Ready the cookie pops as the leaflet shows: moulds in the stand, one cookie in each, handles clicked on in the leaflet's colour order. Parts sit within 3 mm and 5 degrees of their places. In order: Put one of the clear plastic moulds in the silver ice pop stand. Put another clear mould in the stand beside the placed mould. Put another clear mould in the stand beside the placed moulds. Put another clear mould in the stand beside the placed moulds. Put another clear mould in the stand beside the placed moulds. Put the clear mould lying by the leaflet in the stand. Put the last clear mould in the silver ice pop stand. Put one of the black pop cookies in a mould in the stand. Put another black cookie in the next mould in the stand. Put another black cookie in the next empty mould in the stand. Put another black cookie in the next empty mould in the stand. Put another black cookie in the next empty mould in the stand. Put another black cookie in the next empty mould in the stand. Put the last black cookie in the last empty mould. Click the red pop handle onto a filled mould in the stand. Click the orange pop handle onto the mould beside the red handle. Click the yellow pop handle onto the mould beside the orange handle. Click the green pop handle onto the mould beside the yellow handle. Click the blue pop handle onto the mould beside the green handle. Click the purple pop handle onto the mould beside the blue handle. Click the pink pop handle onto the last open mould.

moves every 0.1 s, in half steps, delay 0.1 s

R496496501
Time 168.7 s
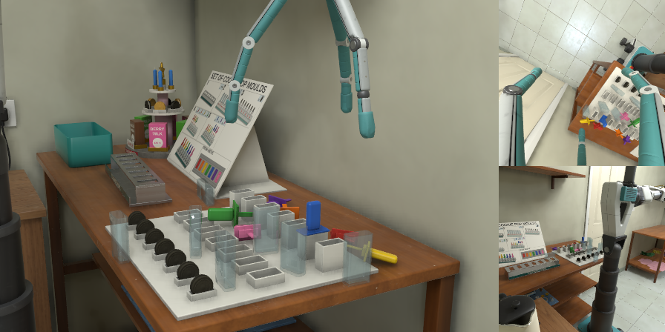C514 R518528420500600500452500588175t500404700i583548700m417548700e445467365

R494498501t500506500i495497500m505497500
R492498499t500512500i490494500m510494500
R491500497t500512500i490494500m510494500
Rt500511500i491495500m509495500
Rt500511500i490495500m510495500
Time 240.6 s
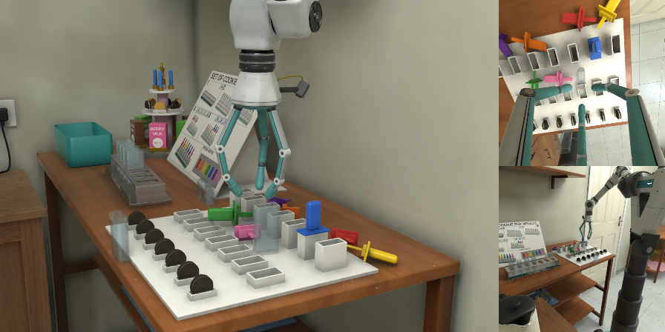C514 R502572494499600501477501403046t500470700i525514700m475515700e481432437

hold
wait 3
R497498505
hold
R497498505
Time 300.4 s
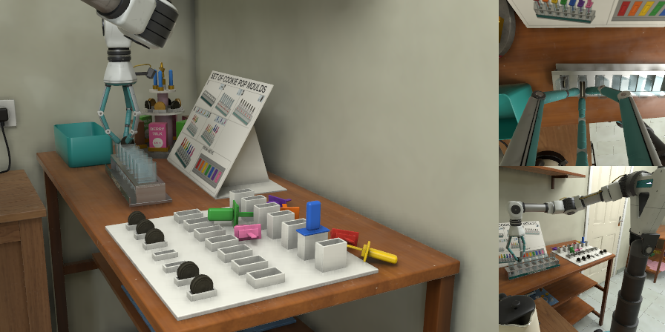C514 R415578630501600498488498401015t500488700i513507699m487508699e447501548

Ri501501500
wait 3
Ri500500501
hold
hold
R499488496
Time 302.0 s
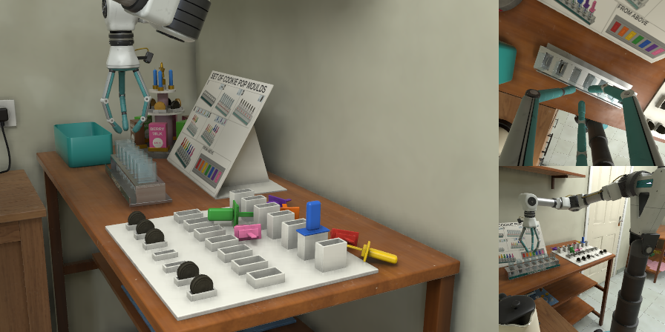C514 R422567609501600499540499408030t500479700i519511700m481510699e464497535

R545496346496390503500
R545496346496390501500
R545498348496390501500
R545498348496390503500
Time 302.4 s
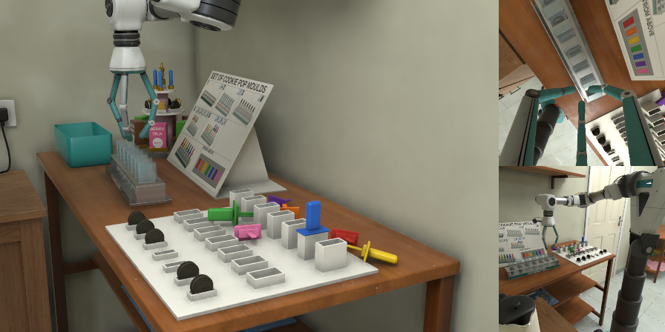C514 R431567583501600500588499453030t500479700i519511700m481510699e481491514

R545498348496390503500
R547496348498390502500
R545498348498390502500
R545504348498390500500
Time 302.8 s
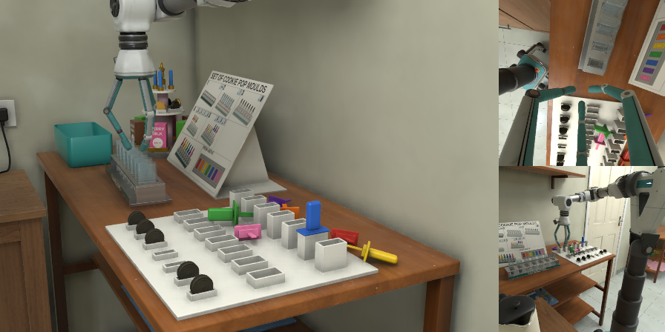C514 R440567556501600500598499518030t500479700i519511700m481510699e491479490

R544512351498392500500
R543528357498396500500
R541542361498398502500
R540556365498400500500
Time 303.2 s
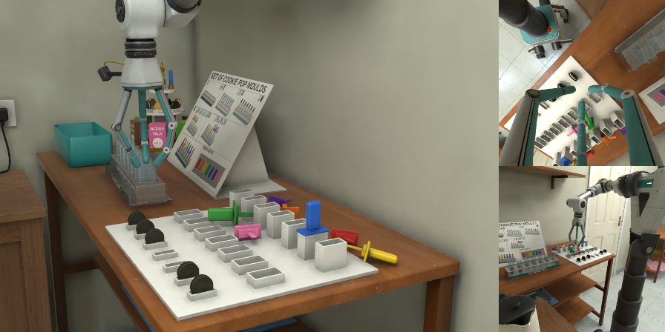C514 R448570531501600500567499574030t500479700i519511700m481510699e494460467

R539562370498404500500e482426440
R534562387498418500500
R525556411500436500500
R515544445500460500500
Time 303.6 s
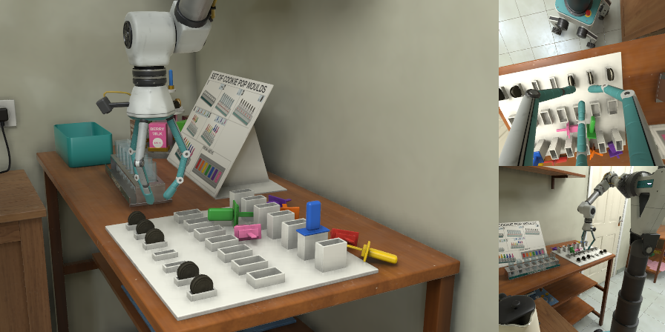C514 R455581509500600500518500598030t500479700i519511700m481510699e491447457

R505530471500480500500
R500516490498492500500
hold
hold
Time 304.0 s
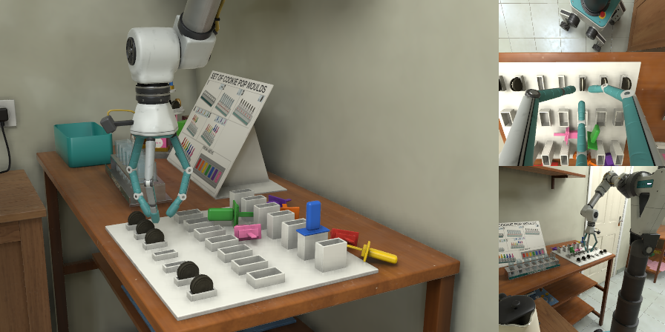C514 R457587504500600500504500600030t500479700i519511700m481510699e491446456

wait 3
R496498501
R496500503
hold
hold
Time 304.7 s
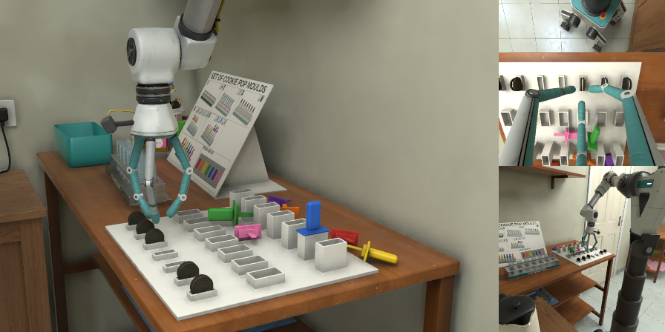C514 R457587504500600500504500600030t500479700i519511700m481510699e491447457

hold
R496500501
R496504501500498500500
R496516501
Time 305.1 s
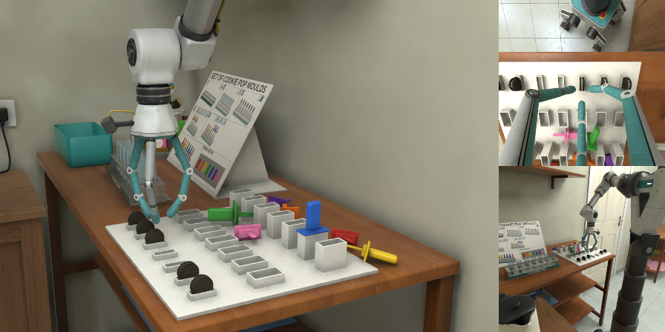C514 R457587504500600500504500600030t500479700i519511700m481510699e491447457

R496526499500496500500
R496536499
R498538498t500504500i497498500m503499500
R496532499t500506500i495497500m505498500
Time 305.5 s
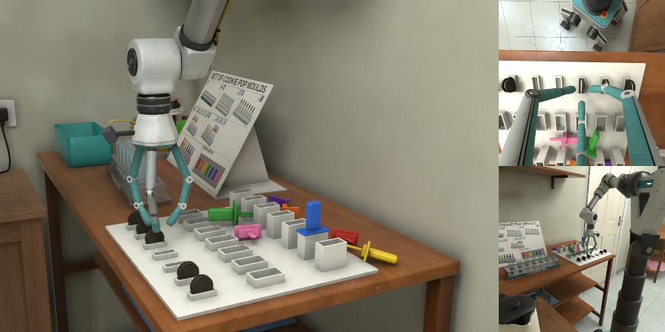C514 R457592504500600500502500600030t500479700i519511700m481510699e492450459

R498522498t500506500i495497500
Rt500506500i495497500m504498500
Rt500506500i495497500m504497500
Rt500506500i495497500m504497500
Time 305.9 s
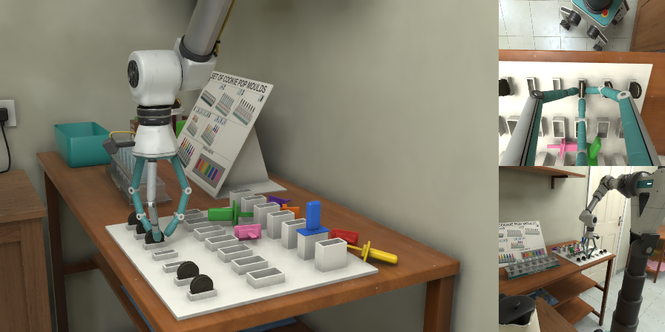C514 R457596504500600500502500600016t500487700i512507700m487508699e493454461

Rt500501500i499499500m504497500
Rt500504499i495497498m503498499
Rt500508497i490494496m508495497
Rt500513495i485491493m513493494
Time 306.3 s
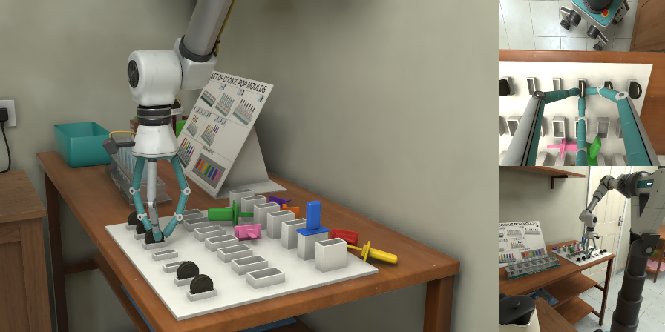C514 R457596504500600500502500600011t500489700i511506700m489506700e493454461

Rm514493494
hold
Ri486490494m512493495
R496490499
R496480499
